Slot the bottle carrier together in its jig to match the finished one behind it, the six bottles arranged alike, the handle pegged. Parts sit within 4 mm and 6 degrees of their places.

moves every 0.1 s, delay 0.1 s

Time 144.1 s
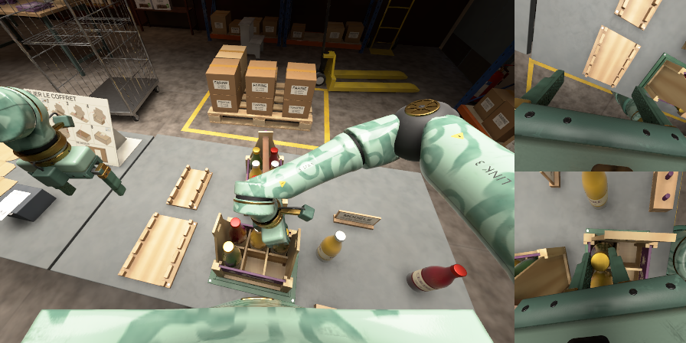C551 R520629300536593502506500400027e566549310 L407598313500600499600500500110e367534254 E500552

hold
hold
hold
R501492501500500500511
R501483503
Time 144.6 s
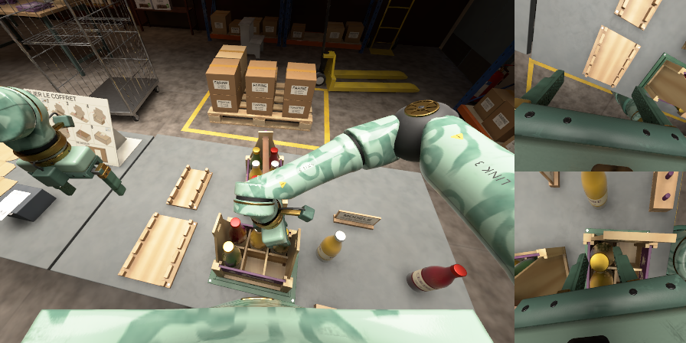C551 R520629300536593502506500400052e566549310 L407598313500600499600500500110e367534254 E500552

R503477510500501501500
R506477518500501503500
R510482530500501505500
R515490539499501506500
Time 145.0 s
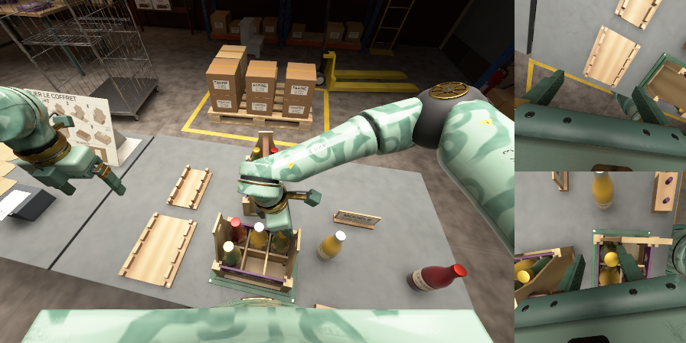C551 R522621304534594502505501400052e570542311 L407598313500600499600500500110e367534254 E500552

R520496544499501507500e535499494
R525499544500501509500e536500492
R529500542500501509500e536501490
R533500539500501509500
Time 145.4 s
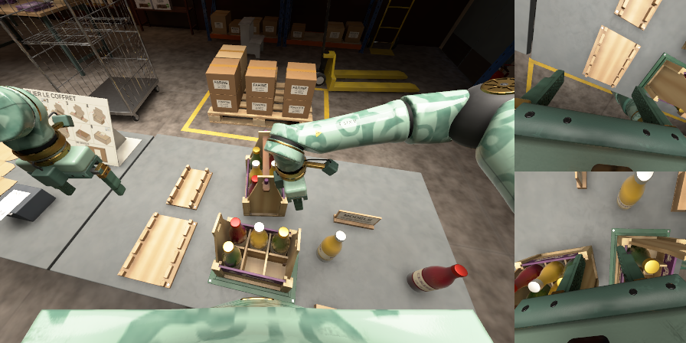C551 R531618324522597501504500400052e584540308 L407598313500600499600500500110e367534254 E500552

R536501535500501509500
R538500531501502510500
R541501527501502509500
R544502523500501508500
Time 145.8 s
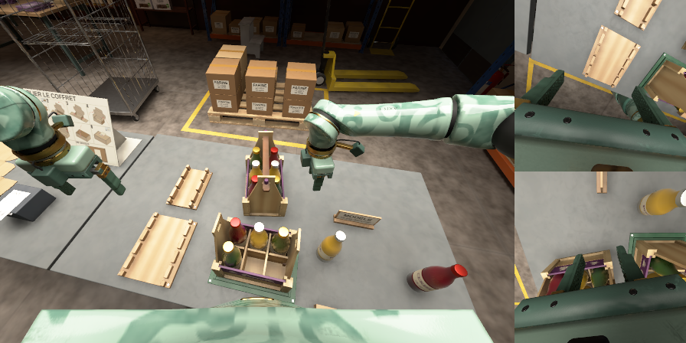C551 R546618339509600500501500400052e598541302 L407598313500600499600500500110e367534254 E500552

R540506518500501507500
R533510513500501505500
R521513507500501503500
R511513503
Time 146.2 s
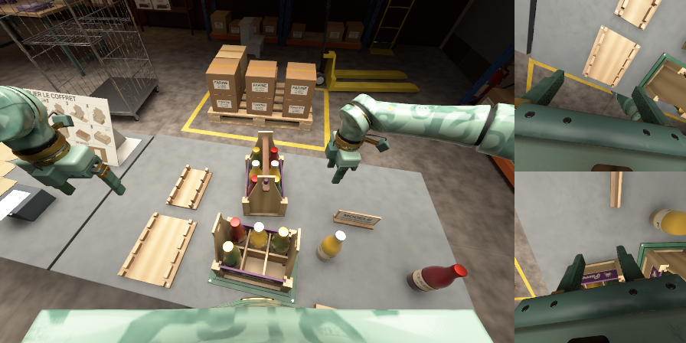C551 R561621346500600500500500400052e609543296 L407598313500600499600500500110e366534254 E500552

R504508501
R501503500501500500500
hold
hold
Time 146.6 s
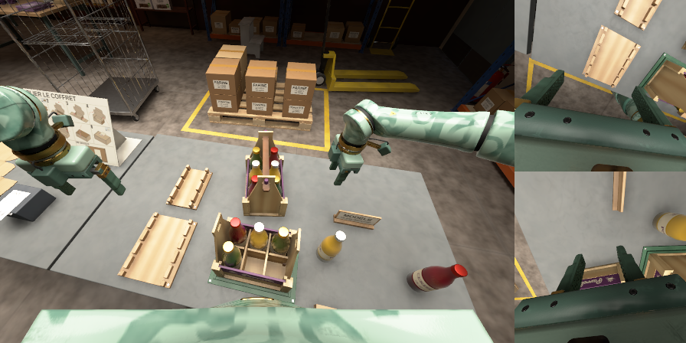C551 R564625347499600500500500400052e610545295 L407598313500600499600500500110e367534254 E500552

hold
B496503497
B489508491
B481514485
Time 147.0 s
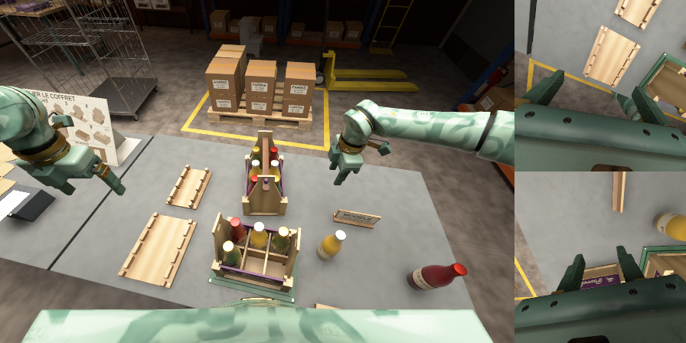C551 R563625346499600500500500400052e609545295 L407598312500600499600500500110e366534253 E500552

B475519480
B469524475
B466527472
B464528470
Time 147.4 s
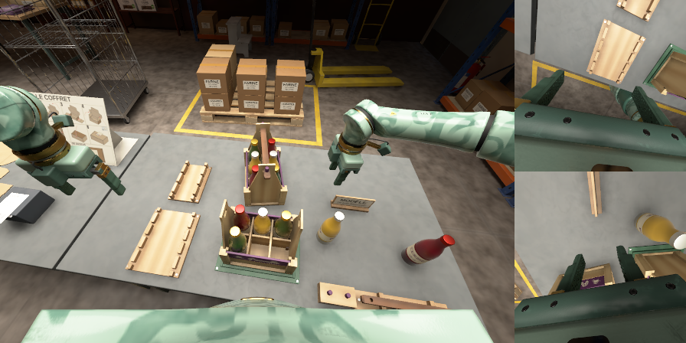C551 R564625347499600501500501400052e610545298 L407598313500600499600500500110e367534254 E500552

B464528470
B465526472
B469524475
B474520478
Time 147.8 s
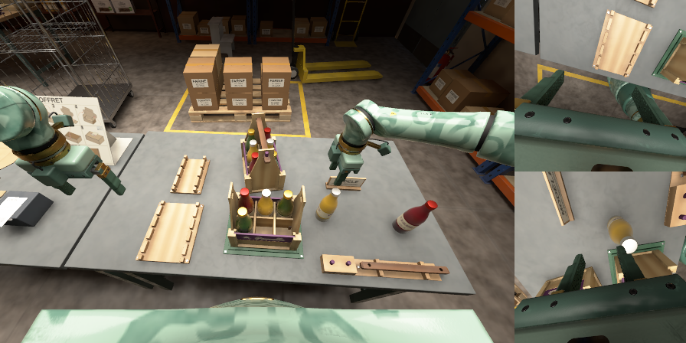C551 R564625347499600501500501400052e610545298 L407598313500600499600500500110e368534255 E500552

B481515484
B488509491
hold
hold
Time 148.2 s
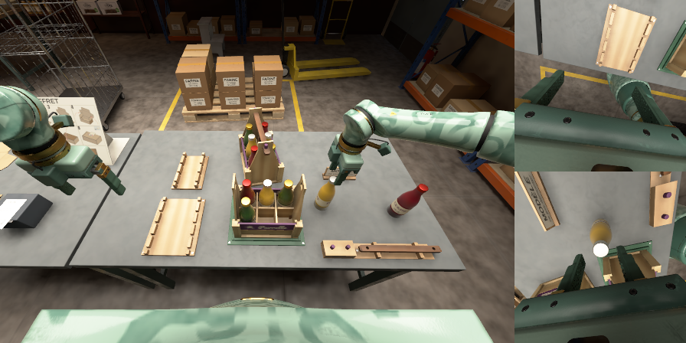C551 R564624347499600501500501400052e610545296 L407598313500600499600500500110e367534255 E500552

hold
hold
hold
R500508498
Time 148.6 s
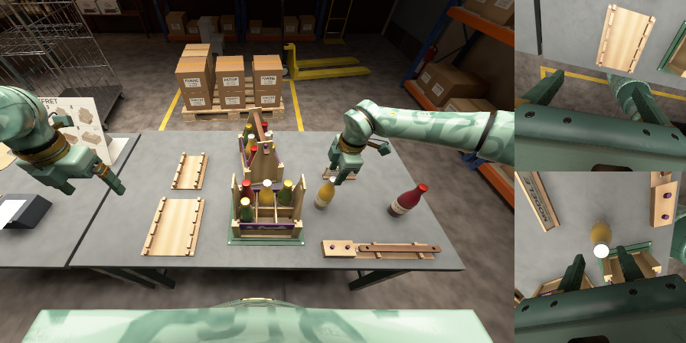C551 R564625347499600501500501400052e610545295 L407598313500600499600500500110e367534254 E500552

R501517499
R501520498
R500517498
R500510498
